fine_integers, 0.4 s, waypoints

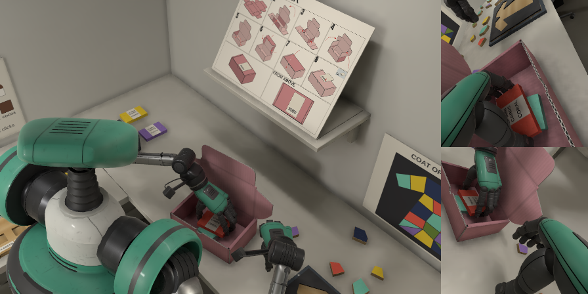R 348 -289 932, 14 10 -98, 78 60 18, 78, tips 15 0 124, 21 93 125, 4 93 125, -13 94 121, -27 92 108. L 398 -81 837, 0 0 -100, -6 100 0, 85, tips 15 0 125, 21 -100 126, 4 -98 125, -13 -99 122, -28 -96 106. Base. Camera -324 -610 1972, 60 42 -68, 58 -82 0
34805,-28925,93182,13452,27377,2390,7840,1515,-3,12441,2123,9340,12546,369,9333,12541,-1290,9377,12143,-2708,9250,10795,39830,-8054,83672,951,-31401,75,8464,1513,43,12463,2060,-10006,12594,385,-9837,12509,-1259,-9864,12198,-2809,-9605,10645,0,0,0

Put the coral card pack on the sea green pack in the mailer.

34802,-28933,93177,13453,27378,2395,7867,1532,10,12444,2119,9265,12539,375,9385,12535,-1287,9390,12142,-2772,9575,10712,39830,-8072,83076,949,-31385,73,7004,1437,-2351,12462,2012,-9059,12791,380,-8805,12515,-1242,-9521,12253,-2808,-9619,10639,1,7,3
